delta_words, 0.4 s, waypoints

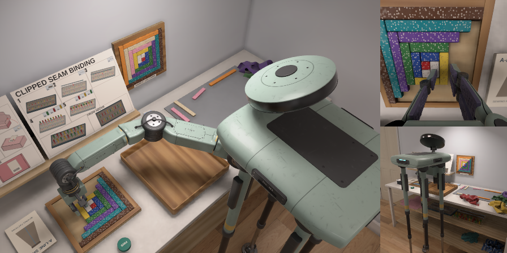R -411 1146 603, 0 100 0, -73 0 -68, 29. Base. Camera 1203, 2 74 67, 100 -2 0

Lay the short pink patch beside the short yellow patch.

R right 54 up 50 away 64 cw 8
